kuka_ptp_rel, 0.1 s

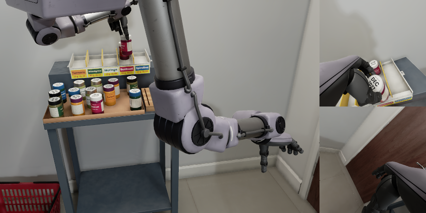R joints 3 6 72 164 28 -166, 513 -245 791, 18 -21 -96, 98 -6 20, 96, tips 15 -12 123, 26 105 124, 5 106 125, -16 106 122, -40 102 103. L joints 3 38 103 5 -84 82, 478 542 1058, 21 -8 -97, -32 -95 0, 43, tips 15 -17 125, 23 -75 126, 5 -75 125, -12 -43 56, -28 -40 51. Torso joints 610. Base. Camera -239 -592 1365, 56 69 -45, 77 -63 -2

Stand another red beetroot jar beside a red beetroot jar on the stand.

L: PTP_REL {A1 2.07, A2 -1.27, A3 -2.55, A4 -2.50, A5 -1.25, A6 1.95}
L: GRIP(27.8)
